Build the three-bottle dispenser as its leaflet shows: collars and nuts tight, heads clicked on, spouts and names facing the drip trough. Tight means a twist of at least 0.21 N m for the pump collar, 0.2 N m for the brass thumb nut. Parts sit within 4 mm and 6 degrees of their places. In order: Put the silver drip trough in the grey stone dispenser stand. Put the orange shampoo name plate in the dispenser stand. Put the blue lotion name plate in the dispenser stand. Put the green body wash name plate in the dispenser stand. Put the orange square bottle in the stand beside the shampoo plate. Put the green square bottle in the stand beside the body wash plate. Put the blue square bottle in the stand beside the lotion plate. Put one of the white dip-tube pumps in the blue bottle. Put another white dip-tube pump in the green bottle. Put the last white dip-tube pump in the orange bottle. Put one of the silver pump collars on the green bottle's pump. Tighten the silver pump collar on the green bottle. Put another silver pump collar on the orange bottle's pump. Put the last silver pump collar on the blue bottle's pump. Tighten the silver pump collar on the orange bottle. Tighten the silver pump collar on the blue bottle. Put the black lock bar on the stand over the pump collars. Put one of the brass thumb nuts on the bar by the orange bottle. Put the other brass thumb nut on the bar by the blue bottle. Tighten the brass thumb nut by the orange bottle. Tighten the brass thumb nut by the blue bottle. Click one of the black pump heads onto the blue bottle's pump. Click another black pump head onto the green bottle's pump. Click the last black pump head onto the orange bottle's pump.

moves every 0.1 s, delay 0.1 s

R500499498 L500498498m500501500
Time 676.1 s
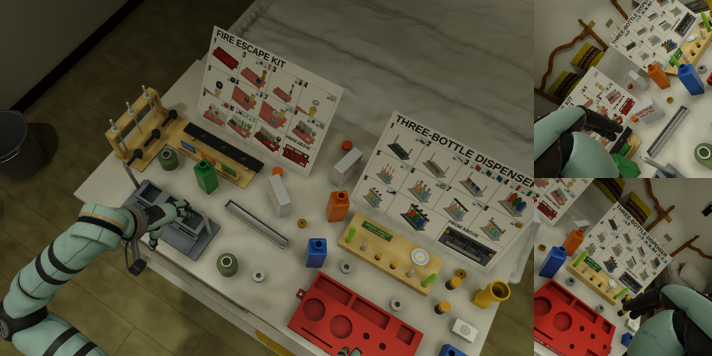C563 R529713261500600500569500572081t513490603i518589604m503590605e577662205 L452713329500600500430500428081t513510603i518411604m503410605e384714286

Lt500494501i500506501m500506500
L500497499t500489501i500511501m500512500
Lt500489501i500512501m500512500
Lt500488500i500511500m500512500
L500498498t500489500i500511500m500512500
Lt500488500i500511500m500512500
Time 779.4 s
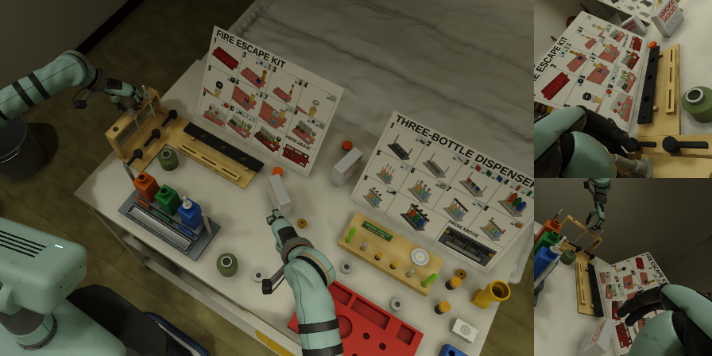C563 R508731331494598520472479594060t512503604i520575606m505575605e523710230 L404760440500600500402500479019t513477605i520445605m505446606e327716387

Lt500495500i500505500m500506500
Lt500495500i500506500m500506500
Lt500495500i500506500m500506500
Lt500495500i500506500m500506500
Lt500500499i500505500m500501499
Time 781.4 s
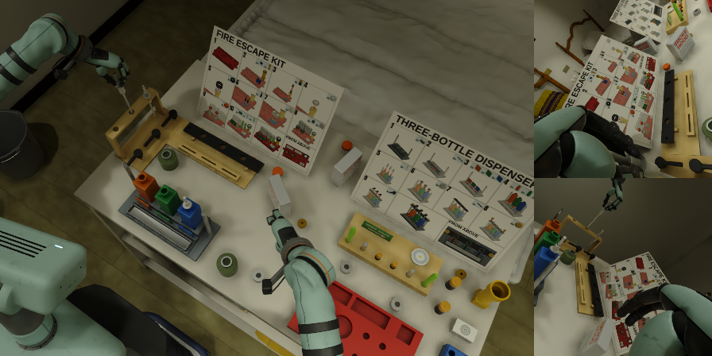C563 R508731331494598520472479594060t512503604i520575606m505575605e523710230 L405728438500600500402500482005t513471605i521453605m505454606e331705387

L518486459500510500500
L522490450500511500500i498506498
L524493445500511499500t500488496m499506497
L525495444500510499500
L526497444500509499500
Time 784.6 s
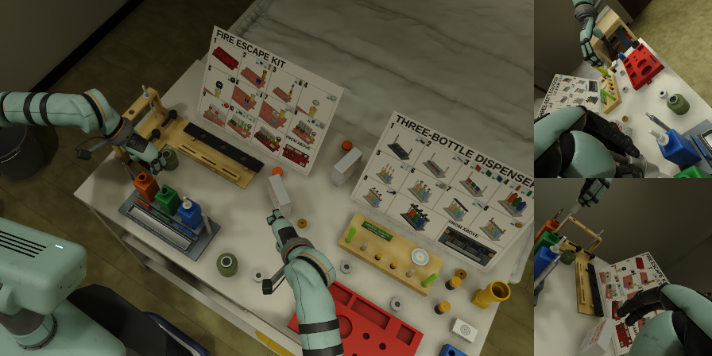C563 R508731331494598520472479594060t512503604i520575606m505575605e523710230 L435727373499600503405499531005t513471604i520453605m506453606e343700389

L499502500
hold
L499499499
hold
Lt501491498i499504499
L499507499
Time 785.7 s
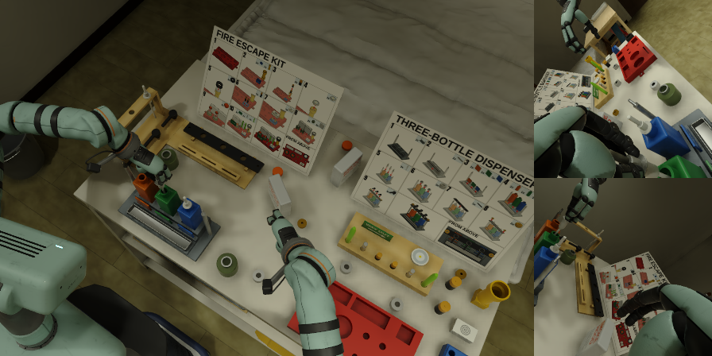C563 R508731331494598520472479594060t512503604i520575606m505575605e523710230 L435743373499600504405498530006t514471605i520453606m506453606e342707390

L498516499
L498515500
L499515500
L499515499
L499511499
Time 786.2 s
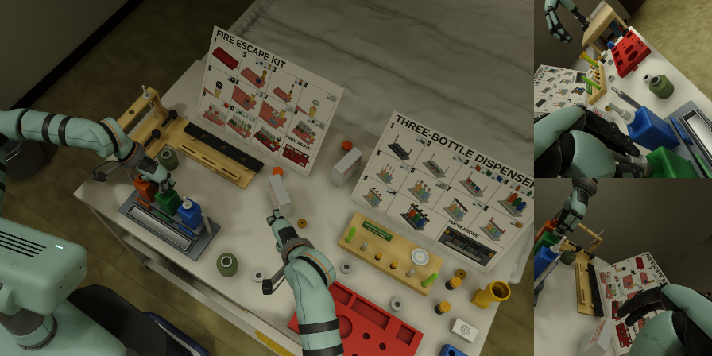C563 R508731331494598520472479594060t512503604i520575606m505575605e523710230 L434753373499600504405498530006t514471605i520453606m506453606e341712391

hold
hold
R504498497499508500500t500504500i500498500m500497500 Lt499493497m499504498
R511498496498518500500i499500500m500499500 Lt500498499i500501499m500501499
R521503492497525499500t500508500i499497500m500497500 Lt500501500i500499500m500499500
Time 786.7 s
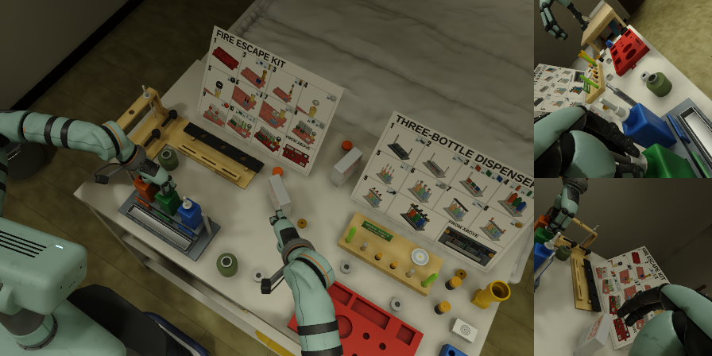C563 R511731330497598519485481597057t513505604i520575606m505574605e522707228 L435755373499600504405498530006t514471605i520453605m506454605e341714391

R532509488497530499500t500501500i500501500m500499500 L499497500t500501500i500498500m500498500
R542516485497533500500t500505500i500498500m500497500 L499487499t500502500i500498500m500498500
R550522483496533500500t500498500m500499500 L499476499t500502500i500497500m500497500
R553525481496531500500 L499467502500498500500t500505500i500494500m500493500
R553528481497530501500 L498464507499495500500t500509500i500490500m500489500
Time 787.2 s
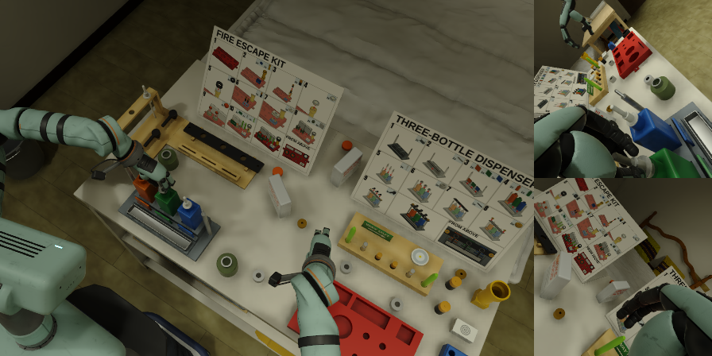C563 R535741322505599512542487590052t512508604i520573606m505572605e518701222 L434746373499600504404498529013t514474605i520449605m506449606e341709390

R553529481497529501500 L493470521499488500500t499513500i500486500m500485500
R553530482497528501500 L488478537500481500500t499510500m500489500
R551532483497527501500 L485486550500479499500
R551534483498528501500 L483493557499480499500
R550537483498530501500 L482499560499481500500
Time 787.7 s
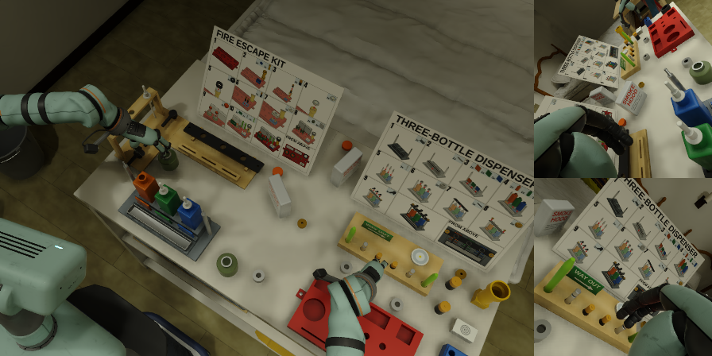C563 R562757313505600505580493560053t512507604i520573606m505572605e520707224 L430736392499600502400499501039t513486605i520435606m506435606e335704388

R547539483498531502500 L483503561500482500500e496501499
R540538486498532502500 L483505560501484500500
R532536488498532502500 L482507559501484500500
R520531492499526501500 L482510559501483500500
R509523496499517500500 L483511559501482500500t500499500
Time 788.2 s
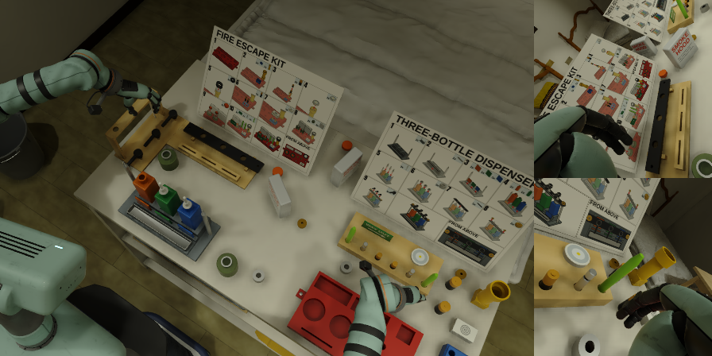C563 R584778305500600501600500506053t512507604i520573606m505572605e525723236 L421739425499600500405499469040t512487605i520435605m506435606e333705388

R503512498499509500500 L483513557501480499500
L485515552501479499500
L488514538501481500500
L492512523502484500500
L497507511502491500500
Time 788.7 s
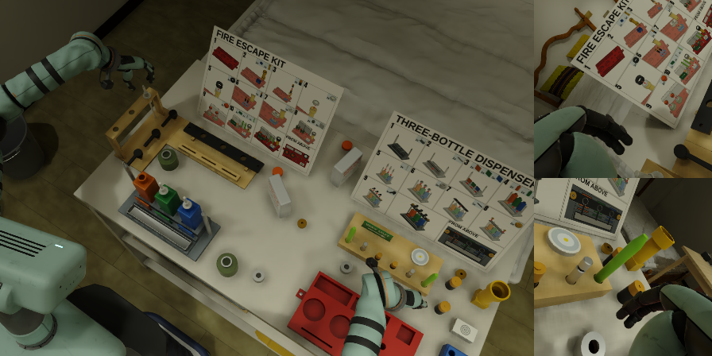C563 R586782305500600500600500494053t512507604i520573606m505572605e525728241 L413747452500600499422499437039t513486605i520435605m506435606e340710390

L499502502501497500500
hold
hold
hold
hold
L499505500t500494500i500506500m500506500
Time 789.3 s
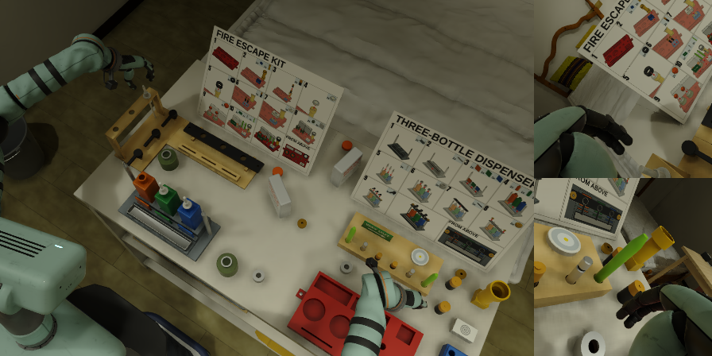C563 R586783305500600500600500495053t512507604i520573606m505572605e525728241 L413748454500600500426500433039t513486605i520435605m506435606e340710390

L499512500
L499516500t500494500m500506500
L499517500t500495500i500506500m500506500
L499516500t500494500i500506500m500506500
L499515499i500506500m500506500e503505501
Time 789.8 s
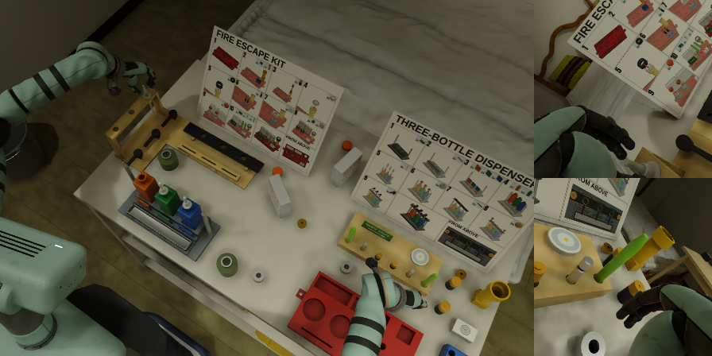C563 R586783305500600500600500495053t512507604i520573606m505572605e525728241 L413757455500600500426500433022t513478605i521443606m506444606e340714390

L499511499t500495500i499506500m500506500
L499506499t500494500i500506500m500506500
L499502499t500494500i500506500m500506500
Lt500494500i500506500m500506500
Lt500499499i500506499m500506499
